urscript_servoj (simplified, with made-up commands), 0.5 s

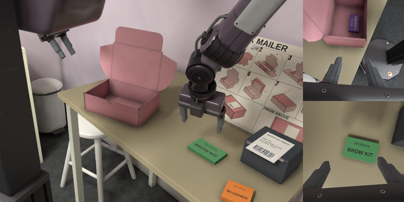R joints -34 103 -35 131 1 -34 101, 273 -338 120, 37 0 -93, -2 -100 -1, 93. L joints 42 79 -68 111 -52 18 27, 371 228 188, -1 -62 -79, -100 1 0, 44. Torso joints 921. Base. Camera -423 -503 551, 80 38 -47, 45 -89 5
right: servoj([-0.5855, 1.7895, -0.6118, 2.2943, 0.0207, -0.6012, 1.7637])
right: rq_move(39)
left: servoj([0.7402, 1.3705, -1.1943, 1.9319, -0.9070, 0.3070, 0.4703])
left: rq_move(153)
set_torso([0.921])
set_base([0.000, 0.000, 0.0000])

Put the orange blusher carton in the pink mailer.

right: servoj([-0.6433, 1.9822, -1.0361, 2.1720, 0.5509, -0.3288, 1.6686])
right: rq_move(46)
left: servoj([0.7407, 1.3724, -1.1937, 1.9348, -0.9073, 0.3067, 0.4717])
set_base([0.000, 0.000, -0.0002])
